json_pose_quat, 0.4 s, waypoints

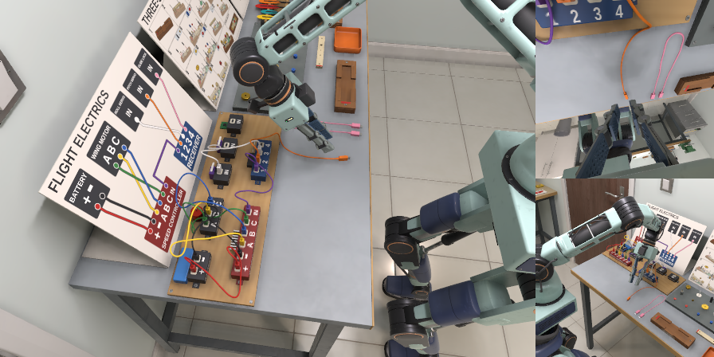R 431 -120 88, -58 -11 -81, 15 -99 3, 24. Base. Camera 478 473 764, 8 -57 -82, -99 -13 -1
{"arm": {"position": [0.431, -0.120, 0.088], "rotation": [0.038, 0.949, 0.067, -0.306], "gripper": 0.024}, "base": [0.000, 0.000, 0.000]}

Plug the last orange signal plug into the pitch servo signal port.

{"arm": {"position": [0.397, -0.130, 0.047], "rotation": [0.051, 0.872, 0.081, -0.480]}}
